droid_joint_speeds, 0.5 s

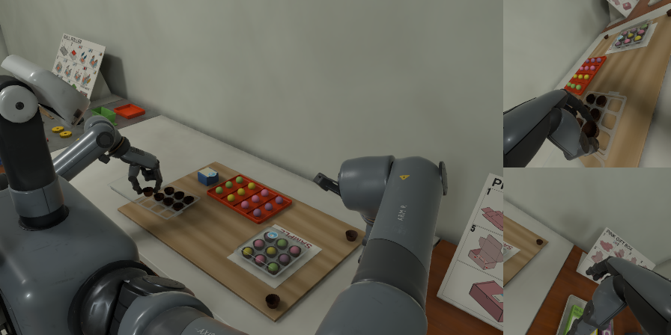R joints 55 118 -42 117 -81 62 -146, 481 -325 242, -1 1 -100, 99 -13 -1, 96, tips 17 -13 122, 29 106 123, 6 107 125, -18 107 121. L joints -15 49 27 130 70 -84 -12, 435 406 74, 0 0 -100, -90 45 0, 16, tips 16 -22 124, 25 -66 125, 6 -44 72, -13 -41 64. Torso joints 535. Camera -87 -590 750, 60 63 -49, 72 -69 -1

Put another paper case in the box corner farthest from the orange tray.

[0.00, 0.00, 0.00, 0.00, 0.00, 0.00, 0.00, 0.00, 0.000, 0.000, 0.000, 0.000, 0.000, 0.000, 0.000, 0.000, 0.000, 0.000, 0.000, 0.000, -0.03, -0.02, 0.03, -0.01, 0.01, 0.01, -0.04, 0.86, 0.000, 0.000, 0.000, 0.000, 0.000, 0.000, 0.000, 0.000, 0.000, 0.000, 0.000, 0.000, 0.000]
